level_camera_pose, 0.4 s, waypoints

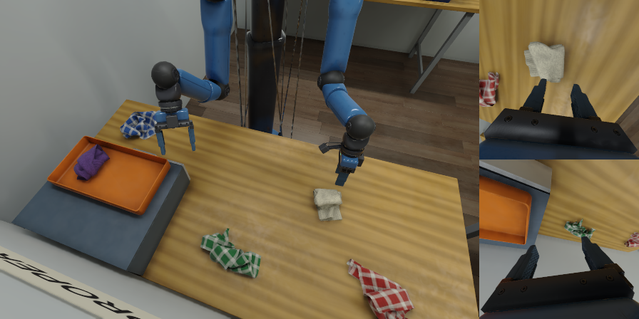R -222 614 440, 4 82 -57, 97 10 20, 84. L 336 773 409, -2 97 -23, 29 23 93, 49. Base. Camera 885, -3 84 54, 100 4 0
R444653360504582443597510520084 L584693352498597477529523593049 B500500500

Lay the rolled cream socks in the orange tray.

R482665357520589459586505552087 L576703349499597474505526596049
